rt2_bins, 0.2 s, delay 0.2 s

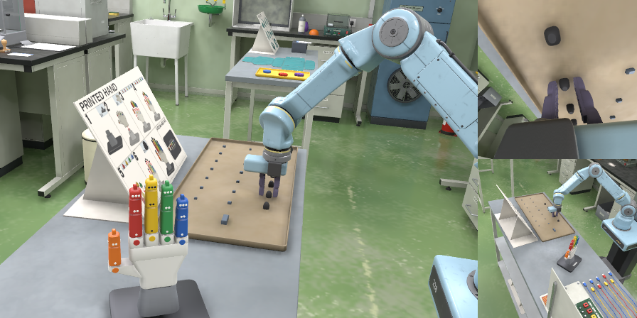R 540 -292 922, 0 0 -100, 100 2 0, 23. Base. Camera 457 792 1430, 15 -92 -37, -98 -19 7

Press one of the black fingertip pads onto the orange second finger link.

0 128 128 128 128 128 128 172 128 128 128
